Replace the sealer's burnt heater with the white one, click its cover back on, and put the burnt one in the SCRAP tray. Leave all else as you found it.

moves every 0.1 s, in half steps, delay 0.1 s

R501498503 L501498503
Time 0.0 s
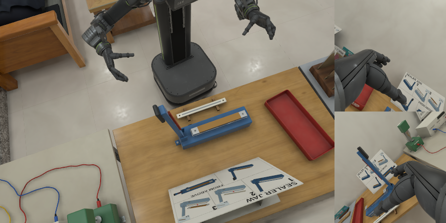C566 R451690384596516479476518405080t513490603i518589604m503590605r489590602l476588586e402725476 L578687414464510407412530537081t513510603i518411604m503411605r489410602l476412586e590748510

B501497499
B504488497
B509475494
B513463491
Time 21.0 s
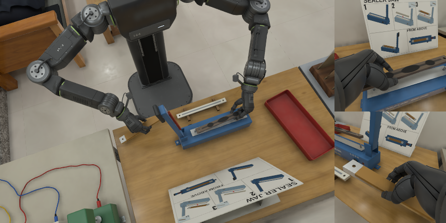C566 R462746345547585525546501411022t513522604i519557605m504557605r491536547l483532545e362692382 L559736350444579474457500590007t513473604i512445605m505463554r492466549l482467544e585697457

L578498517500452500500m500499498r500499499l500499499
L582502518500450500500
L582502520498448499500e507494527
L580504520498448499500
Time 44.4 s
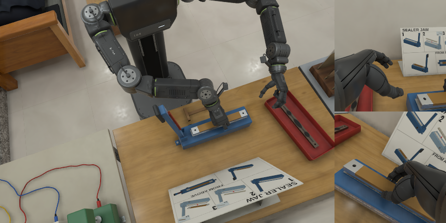C566 R547744346525596512535502406022t513522604i519557605m504557605r491536547l483532545e451696373 L590723358453569446446526580060t513497604i520425605m505424605r492466555l482467550e588692475

hold
R498504501
hold
R498500501
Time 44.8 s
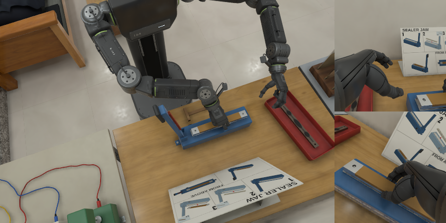C566 R547745346526596511535501406022t513521604i519557605m504557605r491536547l483532545e451696373 L590723358453569446446526580060t513497604i520425605m505424605r492466555l482467550e588692475

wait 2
R496500501506500487500t500511498i500496499m501496499r500498508l499501504
R494502500510500472500t501519495i500492498m501493497r500498505l499502502
R492502500514500460500t502525492i499489497m500489496r500499502l500501500
R492504500515500456500t502526492m500489496r500500498
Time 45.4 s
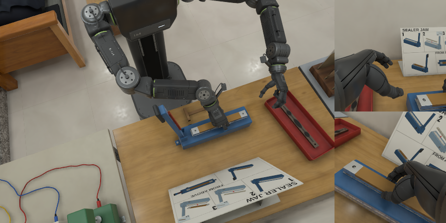C566 R547745346533593514535501406024t513520605i520557606m505557605r491534553l482533548e447699371 L590723358453569446446526580060t513497604i520425605m505424605r492466555l482467550e588692474

R492504500518500455500l501501498
R492504500518500455500r500500498l500500498
R494508500513500464500
R496512501509500478500r500501498l500500498
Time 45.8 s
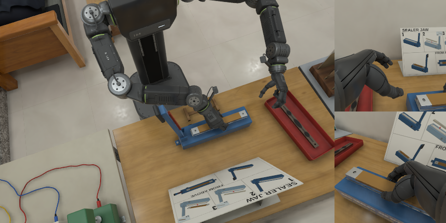C566 R546745346554582521536501407023t513521605i519557606m505557605r492534550l482533545e439705370 L590723358453569446446526580060t513497604i520425605m505424605r492466555l482467550e588692475

R498518501506500487500
R499522502
R499524502
R501520504r500501499l500501500
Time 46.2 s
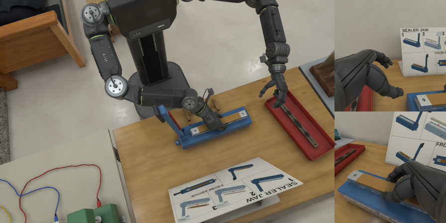C566 R546745345558579522536500407023t513520605i519556605m505556605r492535548l483533543e438706370 L589723358453569445446526580060t513497604i520425605m505424605r492466555l482467550e588692474

R501514504504502499500
R503508505503502503500
R503498505500502506500
R503490505499502510500
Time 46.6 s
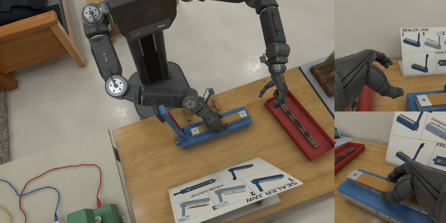C566 R546745345555581522536500407023t513520605i519556605m505556605r492536548l483534543e439705370 L589723358453569446446526580060t513497604i520425605m505424605r492466555l482467550e588692474

R501488504l499501499
hold
R499490502500500500500
R499490502
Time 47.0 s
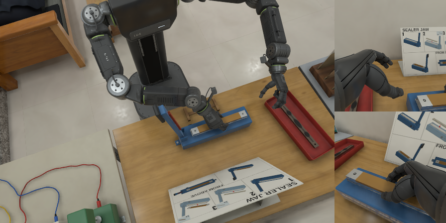C566 R546745346552583521535502407023t512520605i519557605m505556605r492536547l482535542e440703369 L590723358453569446446526580060t513497604i520425605m505424605r492466555l482467550e588692475

hold
Rt504526492r500501499
Rt502514497i500494499m500495498
R499494502t501500500i501500500m500499500r500499500
R499496502t500499500i500501500m500501500r500499501
Rt500499500i500502500m500502500
Rt500499500i499502500m500502500
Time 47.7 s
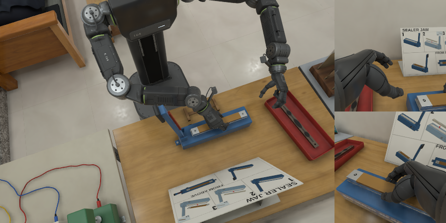C566 R547744346552583521536501407027t511518605i519558606m505558606r492535547l481535542e440703370 L590723358453569446446526580060t513497604i520425605m505424605r492466555l482467550e588692475

R496498501t501498500i500503500m500503500
R496490501t501492499i500508500m500508500r500500502l501498502
R496476501t501489499i501512500m500512500r500498503l500498504
R494460507t501486499i501516499m500516499r500499505
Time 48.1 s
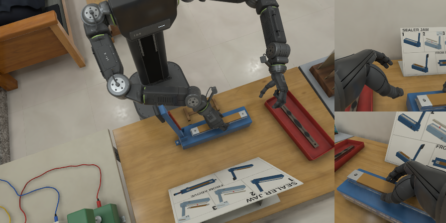C566 R547744346552583521536501407037t512514605i519564606m505563606r492535549l482534543e440702369 L590723358453569446446526580060t513497604i520425605m505424605r492466555l482467550e588692475

R487444517501498498500t501486500i500515500m500515500l500499505
R474434532501494496500r500500502
R459430548502490492500i500504500m500505500r500500502l501500503
R445434567505486489500
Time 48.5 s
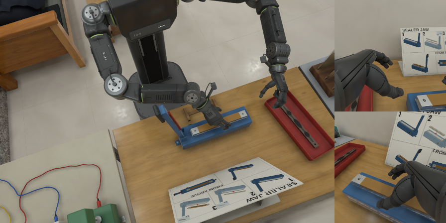C566 R545735348553582522537501407069t513499605i519581606m505580606r492534553l482533549e435699367 L590723358453569446446526580060t513497604i520425605m505424605r492466555l482467550e588692475

R432440582506482487500r500500502
R425446592506480487500l500500501
R419450597506478485500
R422454594508478488500r500500501
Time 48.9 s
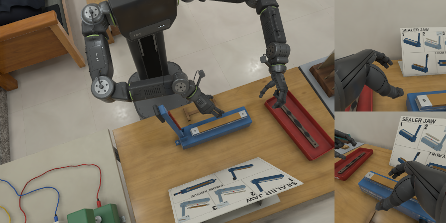C566 R535726361556578528545500411070t513498605i520580606m505581605r492534555l482533550e422699364 L590723358453569446446526580060t513497604i520425605m505424605r492466555l482467550e588692475

R429460585508480488500
R442466570507484490500
R457476554504488493500e457490498
R471484535504490495500e473492498 Le499494496
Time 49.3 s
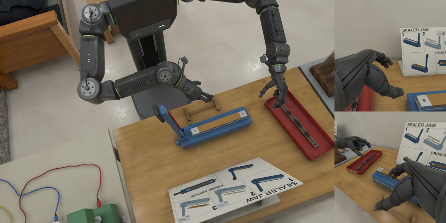C566 R524719374558573536553500415070t513498605i520580606m505581605r492534556l482533550e411699363 L590723358453569446446526580060t513497604i520425605m505424605r492466555l482467550e588692475

hold
hold
hold
R497498503500500500500
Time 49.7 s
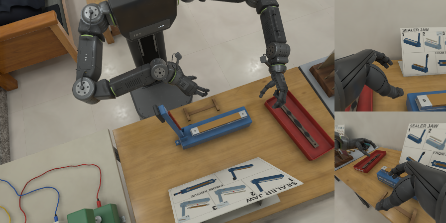C566 R522718377558572539556500417070t513498605i520580606m505581605r492534556l482533550e409698363 L590723358453569446446526580060t513497604i520425605m505424605r492466555l482467550e588691474

hold
hold
hold
hold
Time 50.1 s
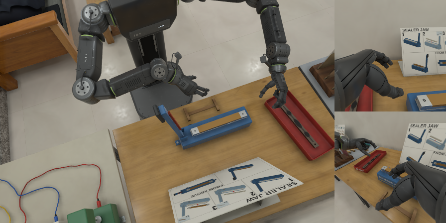C566 R522718377558572539556500417070t513498605i520580606m505581605r492534556l482533550e409698363 L590723358453569446446526580060t513497604i520425605m505424605r492466555l482467550e588691474

hold
hold
hold
hold
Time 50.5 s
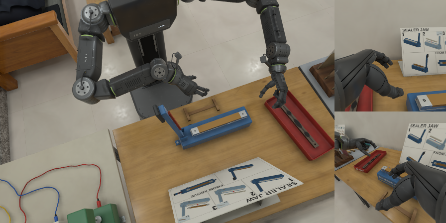C566 R522718377558572539556500417070t513498605i520580606m505581605r492534556l482533550e410698363 L590723358453569446446526580060t513497604i520425605m505424605r492466555l482467550e588691474

hold
hold
hold
hold
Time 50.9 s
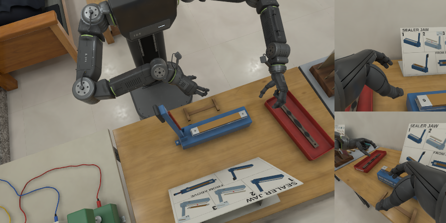C566 R522718377558572539556500417070t513498605i520580606m505581605r492534556l482533550e410698363 L590723358453569446446526580060t513497604i520425605m505424605r492466555l482467550e588691474

done
